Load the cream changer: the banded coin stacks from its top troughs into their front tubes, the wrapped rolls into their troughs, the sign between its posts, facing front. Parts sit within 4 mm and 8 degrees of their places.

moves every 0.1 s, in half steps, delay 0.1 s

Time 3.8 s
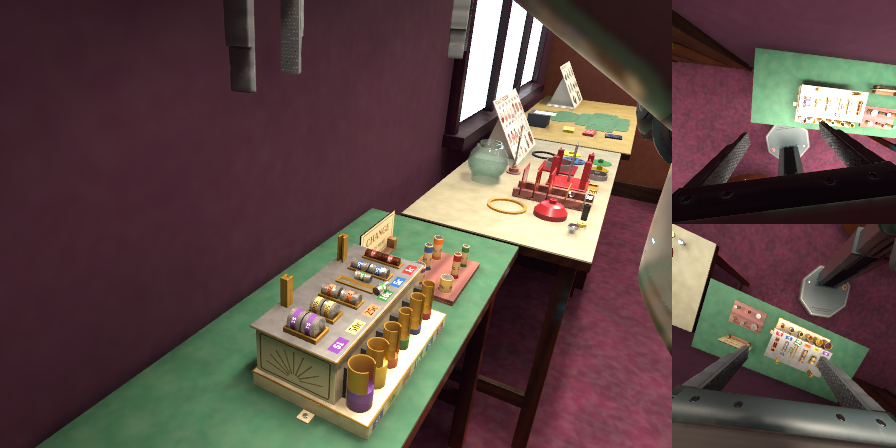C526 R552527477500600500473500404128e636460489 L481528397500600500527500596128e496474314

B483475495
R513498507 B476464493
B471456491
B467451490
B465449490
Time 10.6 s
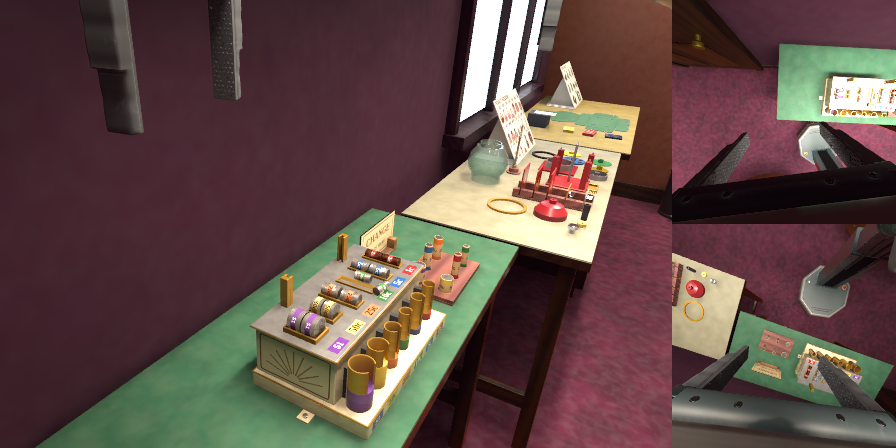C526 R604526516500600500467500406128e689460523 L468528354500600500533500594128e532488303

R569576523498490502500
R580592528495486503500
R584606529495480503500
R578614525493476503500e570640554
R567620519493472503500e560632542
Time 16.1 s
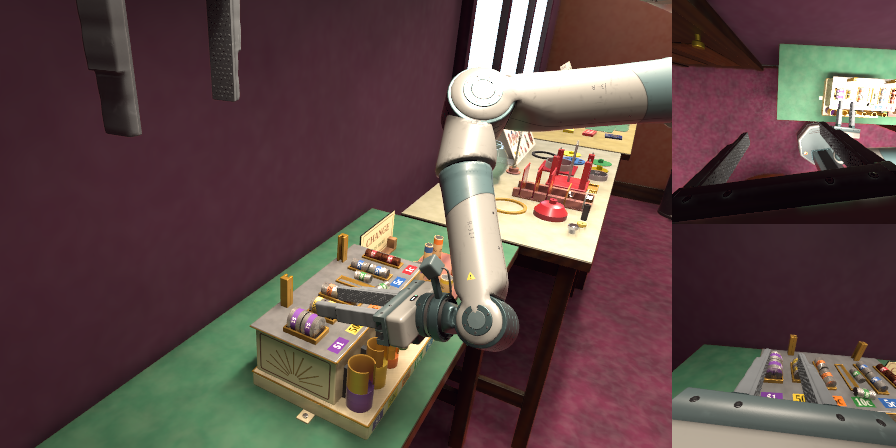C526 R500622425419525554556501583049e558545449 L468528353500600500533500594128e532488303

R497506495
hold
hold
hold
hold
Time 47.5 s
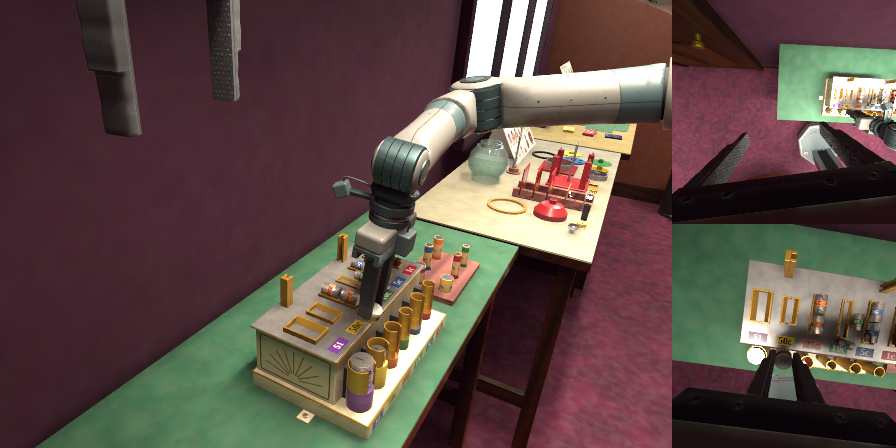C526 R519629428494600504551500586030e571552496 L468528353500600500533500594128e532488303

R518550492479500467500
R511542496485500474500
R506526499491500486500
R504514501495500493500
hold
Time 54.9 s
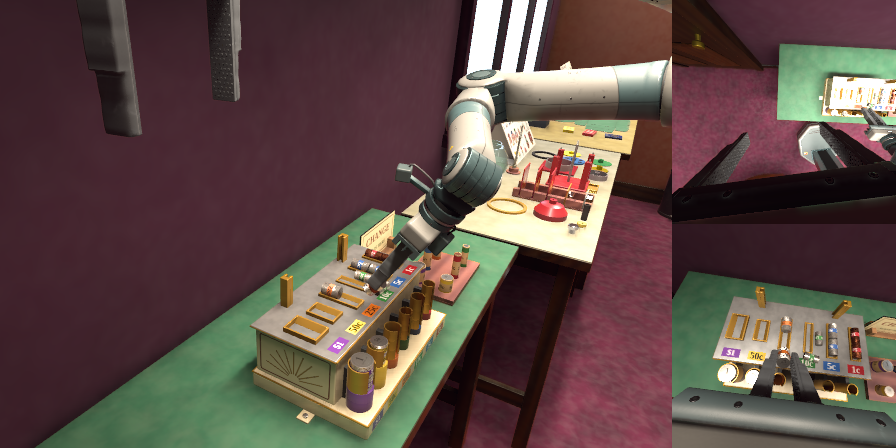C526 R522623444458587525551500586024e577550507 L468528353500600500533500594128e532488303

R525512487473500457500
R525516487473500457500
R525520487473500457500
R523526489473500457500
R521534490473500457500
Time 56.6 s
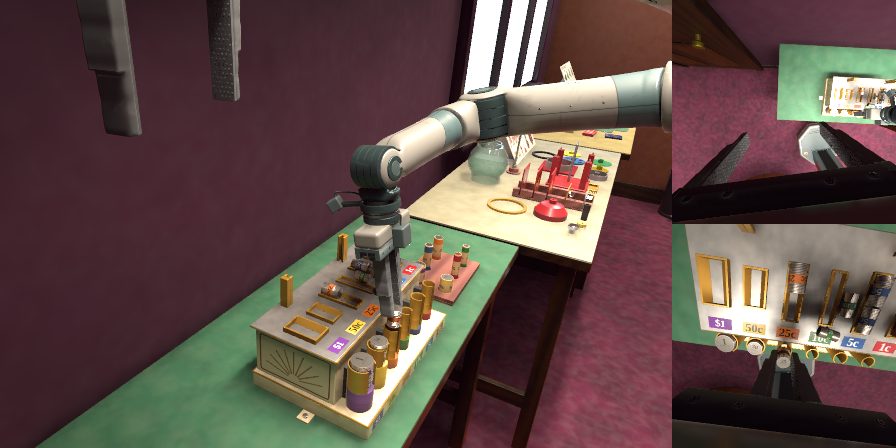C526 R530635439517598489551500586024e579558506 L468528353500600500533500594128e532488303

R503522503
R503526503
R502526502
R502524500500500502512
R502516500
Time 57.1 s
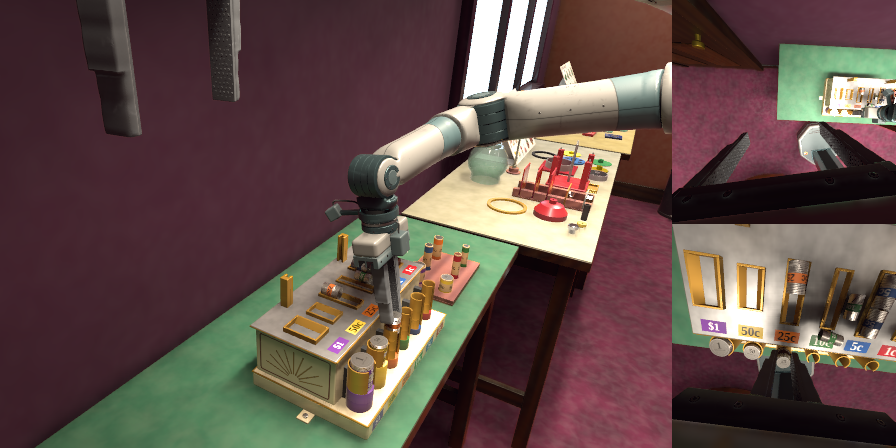C526 R530640440518598490551499586024e579561505 L468528353500600500533500594128e532488303

R504508501
R504502501500500500500
hold
hold
R502482500506500510500
R500466502512500521500
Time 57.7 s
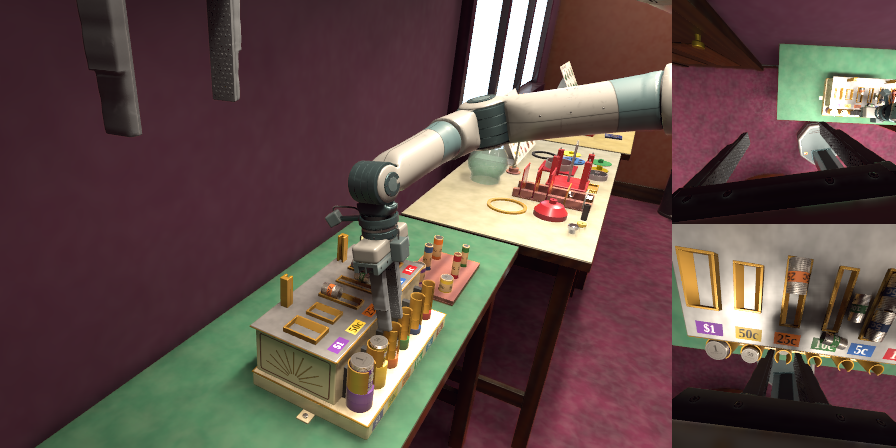C526 R530642440518598490551500586036e579562505 L468528353500600500533500594128e532488303

R495456505517500533500
R490458510522500538500
R485462513524500540500
R481468514525500542500
R478470516525500542500
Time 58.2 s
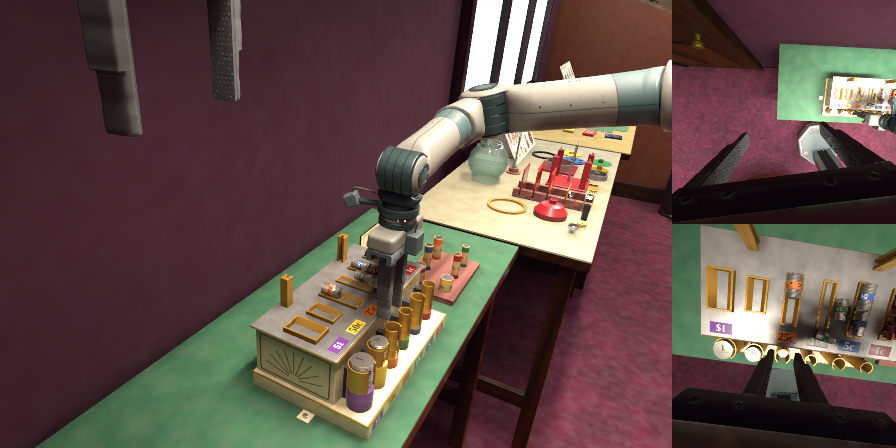C526 R528635441498600502551500586036e579556508 L468528353500600500533500594128e532488303

R476472515525500542500
R476474515525500544500
R476476515525498544500
R476478517525500544500
R474480517525500542500e486498481
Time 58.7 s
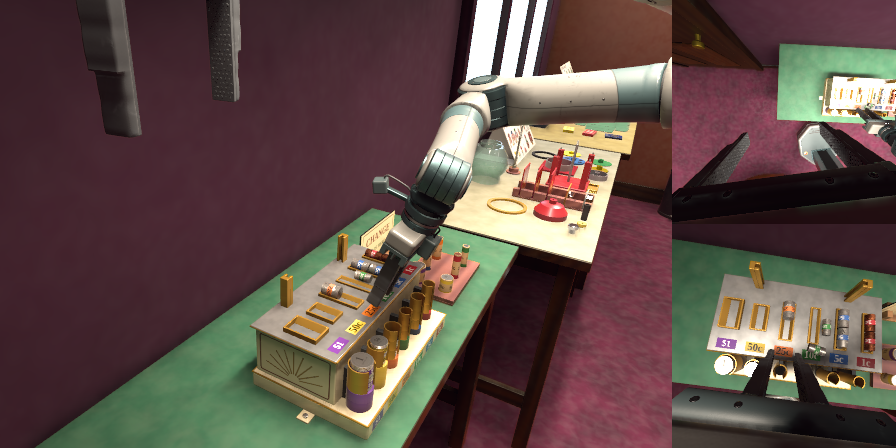C526 R523630444468593519551500586036e578553508 L468528353500600500533500594128e532488303

R474484517525500542500
R473488519527500543500
R471492518527500545500
R471494518525500544500
R471496520525500544500
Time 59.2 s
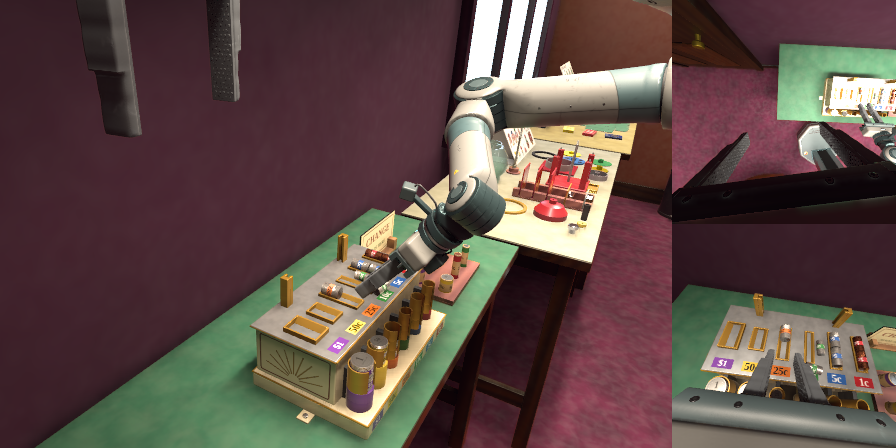C526 R517628447443574534551500586036e575554503 L468528353500600500533500594128e532488303

R471496520525500542500
R471498520525500542500
R471500518525500542500
R471502518525500544500
R476504517525500542500
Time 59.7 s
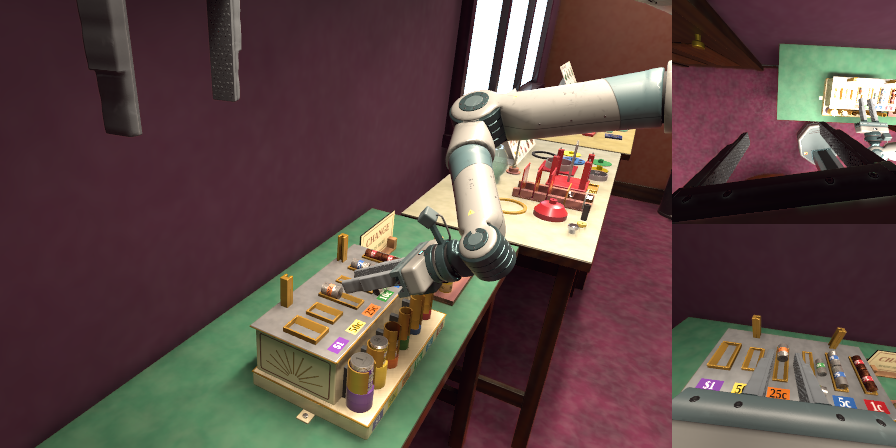C526 R510628451424547545551500586036e574561497 L468528353500600500533500594128e532488303

R483506513521500535500
R490504508517500526500
hold
R500500502504500509500
R502498502
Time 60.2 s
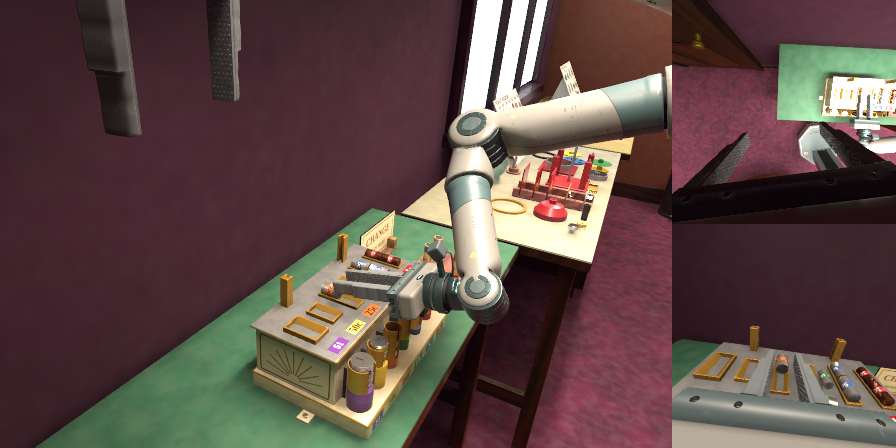C526 R506629453416522550551499586036e573568490 L468528353500600500533500594128e532488303

hold
hold
R499512504500500500492
R492524507
R490532508
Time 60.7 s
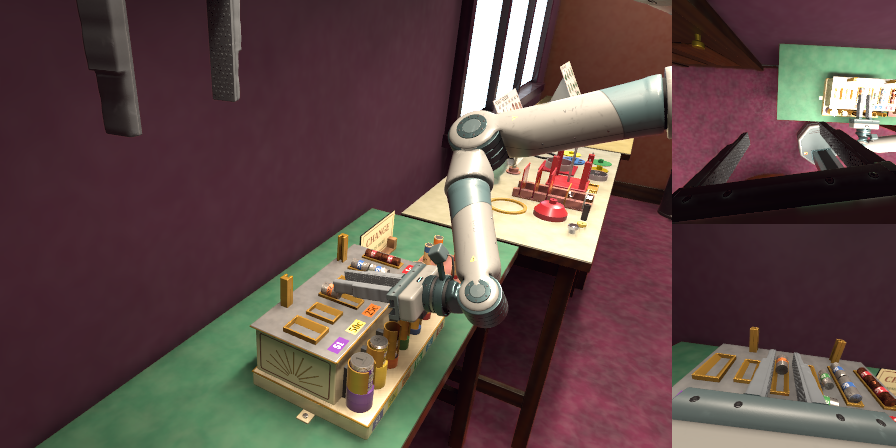C526 R506629454416520550551500586028e573569490 L468528353500600500533500594128e532488303

R492530508
R497520505
R499510504500498500500
hold
R502498502500500500487
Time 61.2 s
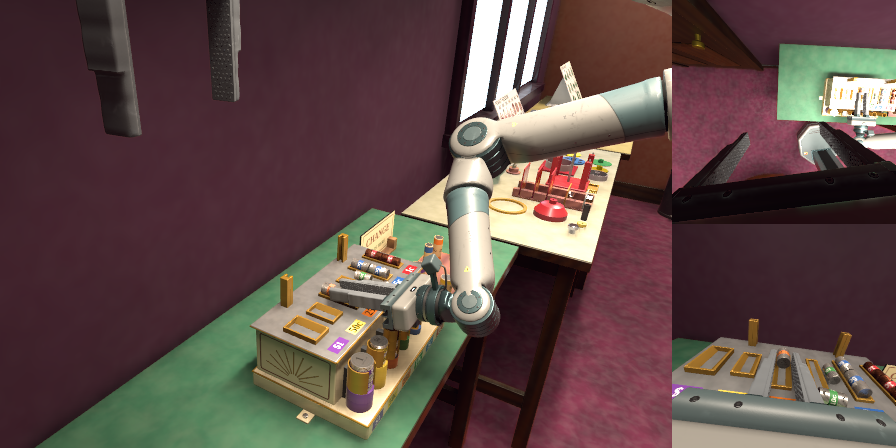C526 R504635455416520550551500586028e574572489 L468528353500600500533500594128e532488303

hold
R504498501
hold
hold
hold
R504470499495500493500e493466513
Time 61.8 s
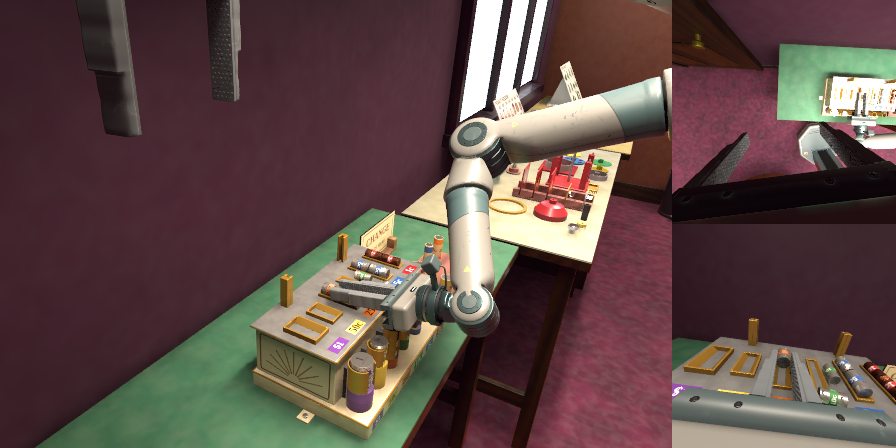C526 R504635455416520550551500586024e574572489 L468528353500600500533500594128e532488303

R507444497491500486500
R513436495485500476500
R523452489479500467500
R530468486476500460500
R533476483475500458500
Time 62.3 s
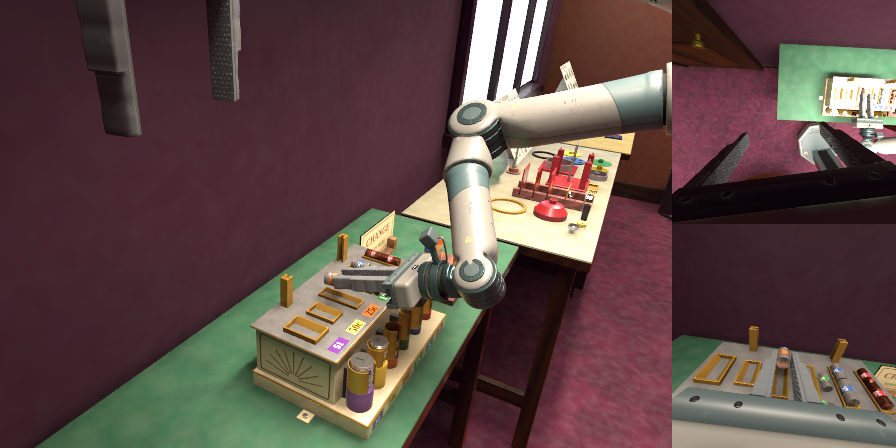C526 R506627454419534548551500586024e573563494 L468528353500600500533500594128e532488303

R534480483475498458500
R535482481475498458500
R535484481473500457500
R535486481473500457500
R535490481473500455500
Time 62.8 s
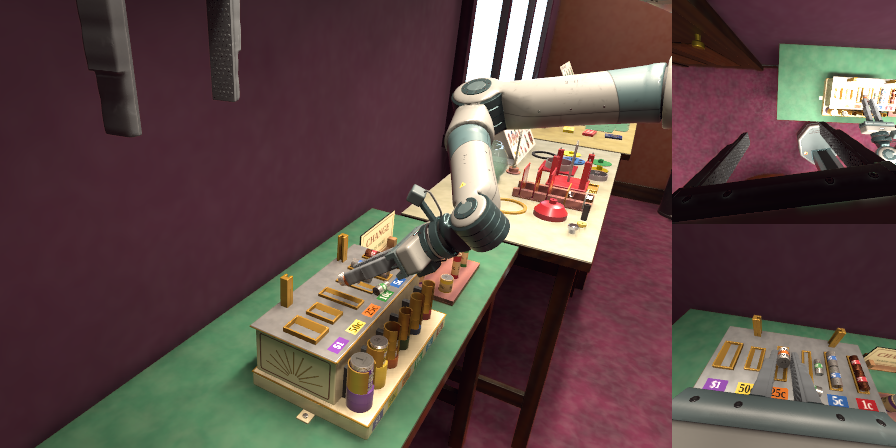C526 R512623450434564539551500586024e575553502 L468528353500600500533500594128e532488303

R535492481473500457500
R535496481473500457500
R537500480473500457500
R537504481475500456500
R537508480475500456500
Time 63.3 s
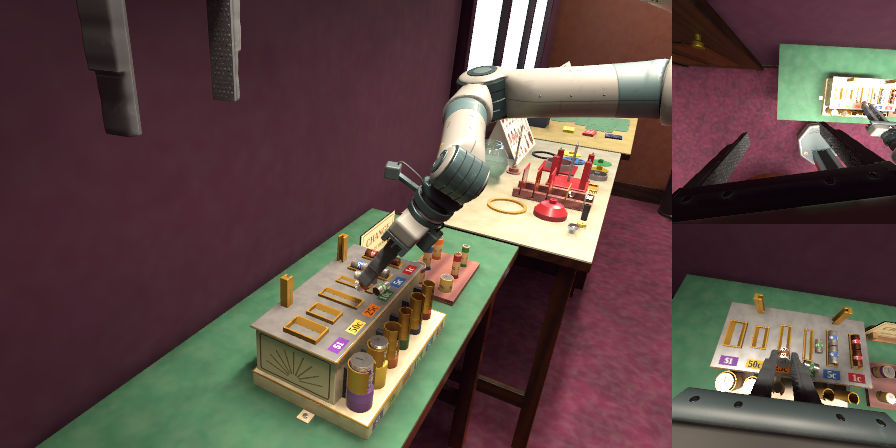C526 R518623446458587525551500586024e577548507 L468528353500600500533500594128e532488303

R537514480473500457500e505498507
R537518480473500457500e505508505
R537522480473500457500
R535526481473500457500
R530534484473500457500
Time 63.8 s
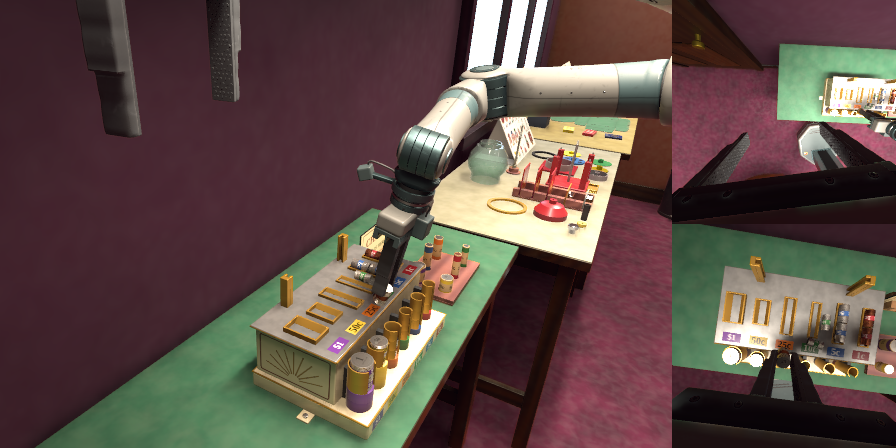C526 R525626442488599508551500586024e578548509 L468528353500600500533500594128e532488303

R523540489474500459500
R516540493479500467500
R509534496485500476500
R507522497491500486500
hold
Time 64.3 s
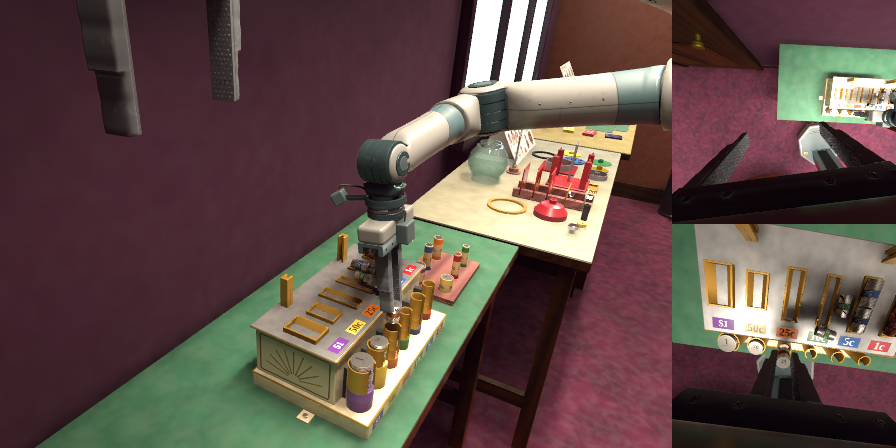C526 R529634440514599491551500586024e578556507 L468528353500600500533500594128e532488303

hold
hold
hold
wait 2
R503510503
R503520503500500498500
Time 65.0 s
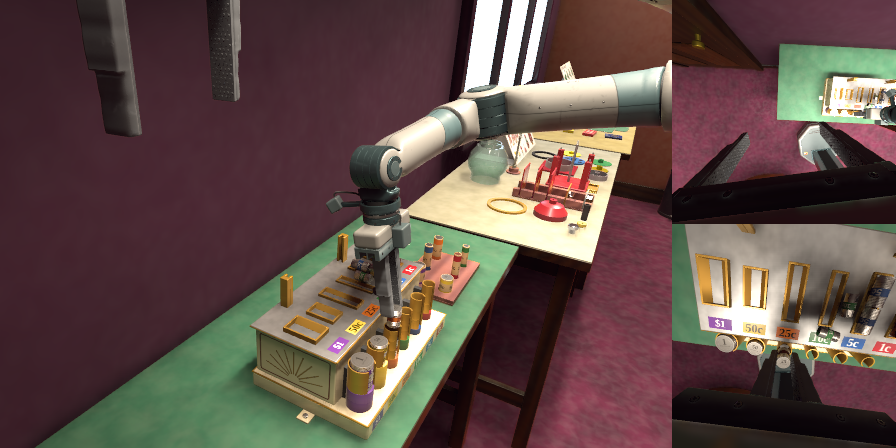C526 R530635439517598490551500586024e578557506 L468528353500600500533500594128e532488303

R503530503
R502532502500500500512
R502524502
hold
hold
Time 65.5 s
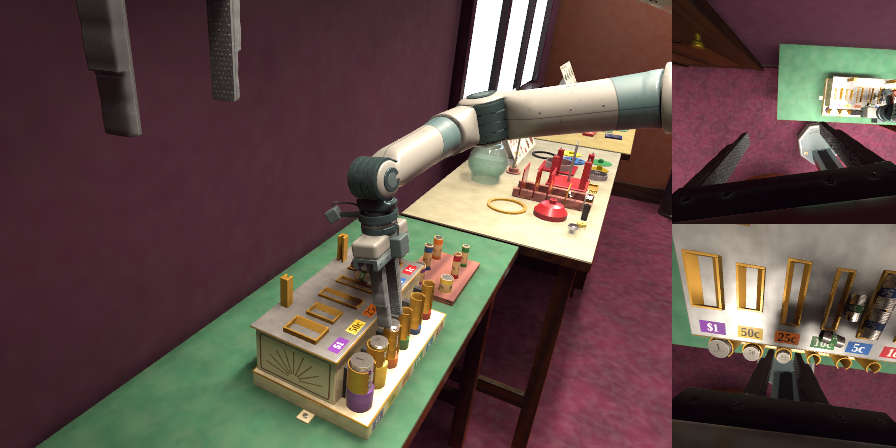C526 R529641440518598490551500586036e578560505 L468528353500600500533500594128e532488303

hold
hold
R503478503502506502500
R505458505502514502500
R502454509503528505500
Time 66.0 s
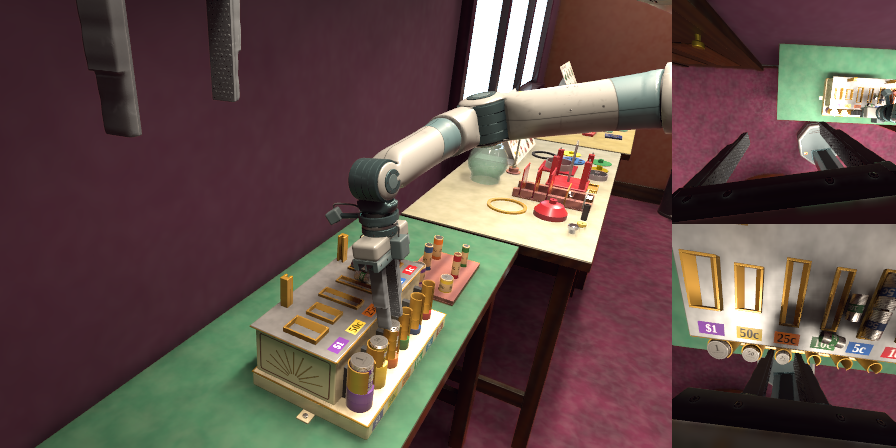C526 R530640440517598490552500585036e579561505 L468528353500600500533500594128e532488303

R501466513503538505500e509480523
R501478515503544505500
R501482515503548503500
R501484515503548503500
R501484515503548503500
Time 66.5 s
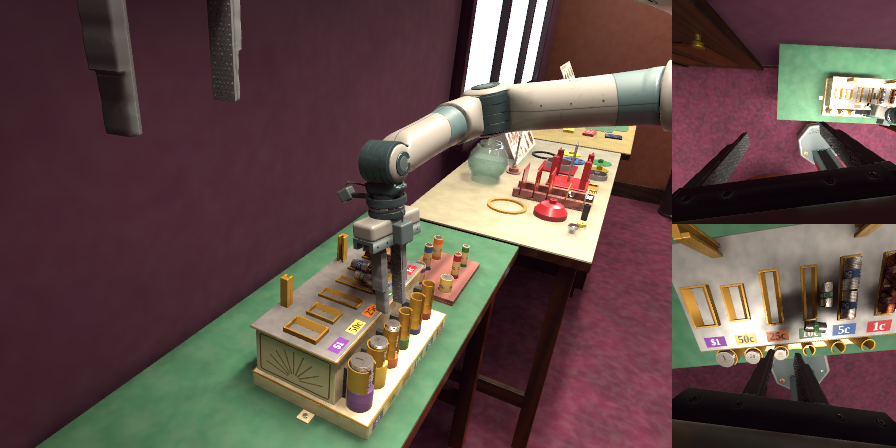C526 R529634442511599488574500568036e581557510 L468528353500600500533500594128e532488303

R500486516503548503500
R500486516503548503500
R500488516503548503500
R499490516505548503493
R498492518506548501500
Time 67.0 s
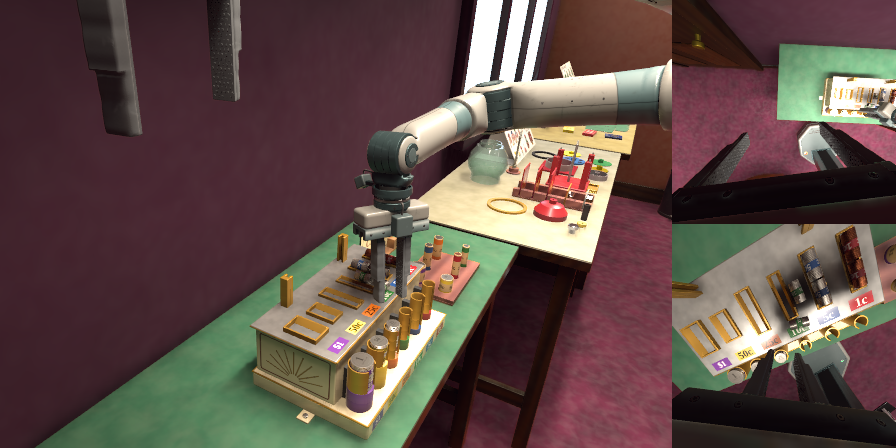C526 R529632445505599488592500539036e584556514 L468528353500600500533500594128e532488303

R498492518506548501500
R498492518504548501500e505494507
R496494518504548501500
R496496520506548501500
R496498520506548499500
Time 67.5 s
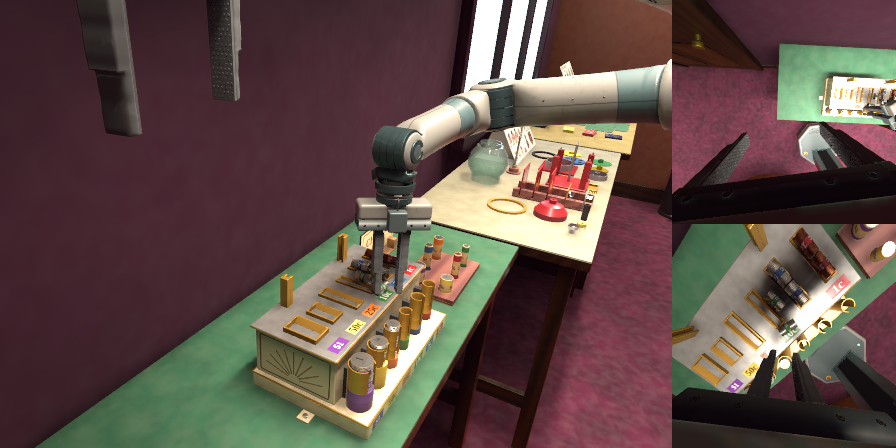C526 R528631449501600491600500506029e586555516 L468528353500600500533500594128e532488303

R495500521506548499500
R495502521506548499500
R493502521506548499500
R493504521506548499500
R493504521504548499500
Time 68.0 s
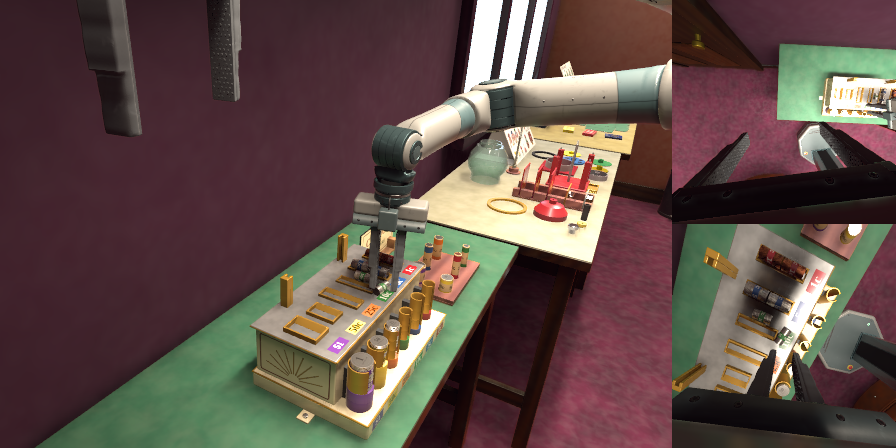C526 R526631453499600495596500473029e586556517 L468528353500600500533500594128e532488303

R493506521504548499500
R494506519505548497500
R492506517505546497500
R493506513505538497500
R494506509502528498500e492500490
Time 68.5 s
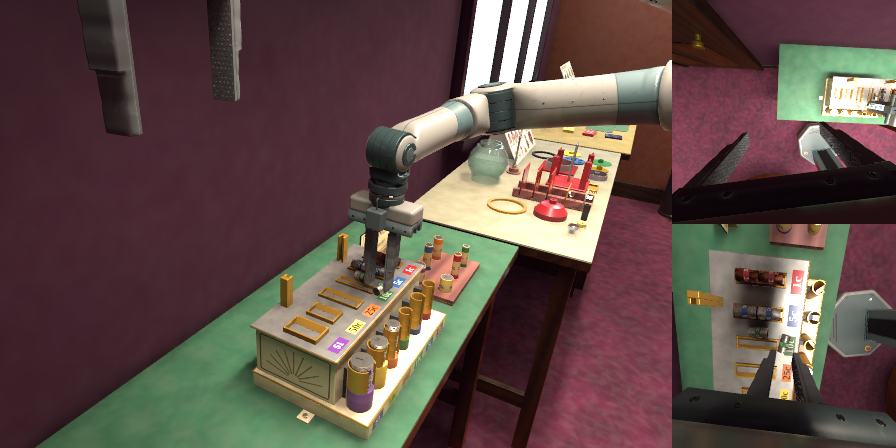C526 R524633457500600499582500443029e586557516 L468528353500600500533500594128e532488303

R499504506502516500500
hold
hold
R502498500
R502498500500500500500
hold
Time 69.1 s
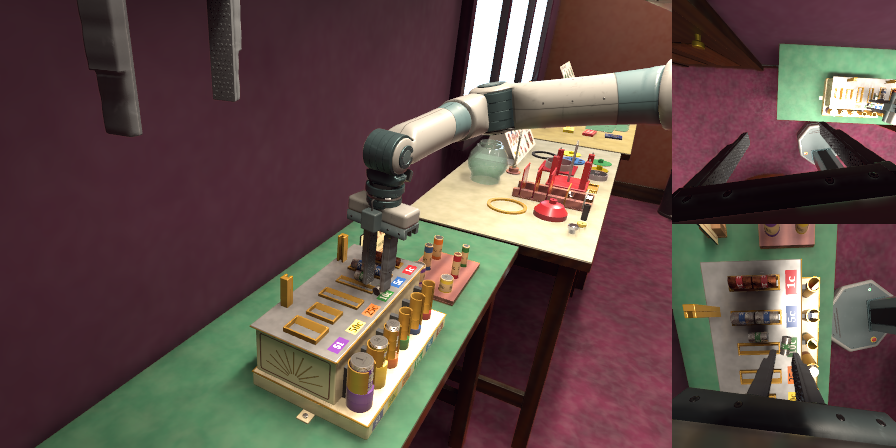C526 R523633457500600500576500435029e586557516 L468528353500600500533500594128e532488303

R502504498500500500493
R502514498
R504522499
R504524501
R502518500
R502510500
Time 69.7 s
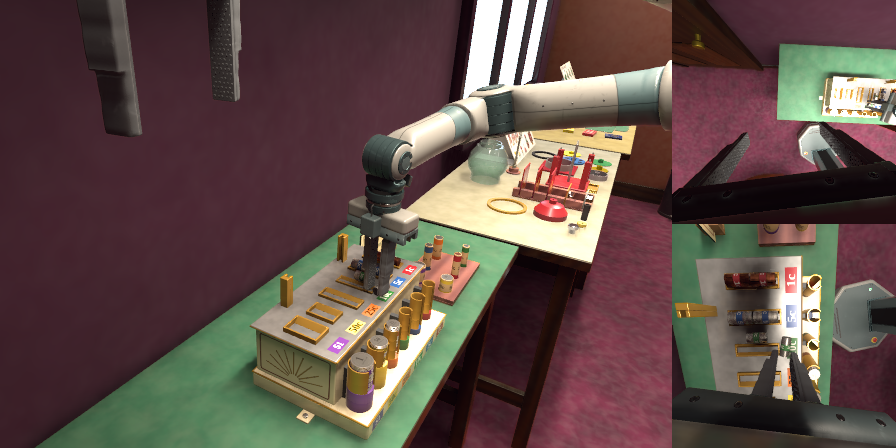C526 R523636457500600500576500435022e586558515 L468528353500600500533500594128e532488303

hold
hold
R504498501500500500478
hold
hold
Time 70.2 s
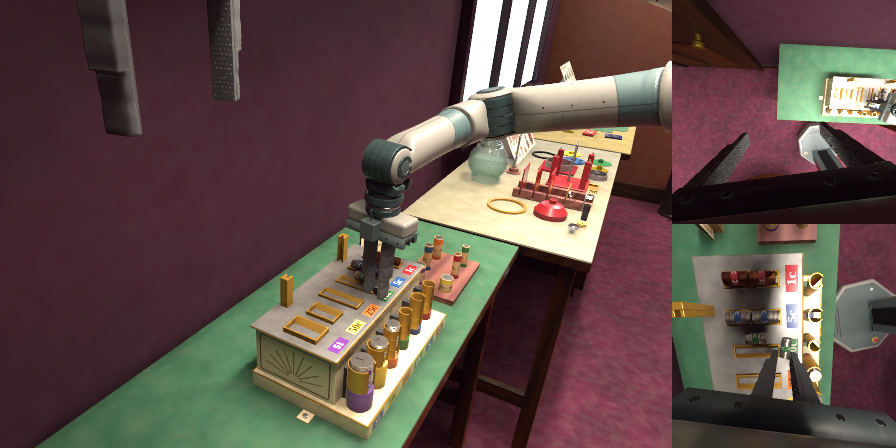C526 R523638457500600500576500435017e586559515 L468528353500600500533500594128e532488303

R502498500
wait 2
R504474501495504505500
R506452499487508512500
R508448500482516518500
R513462499477524522500
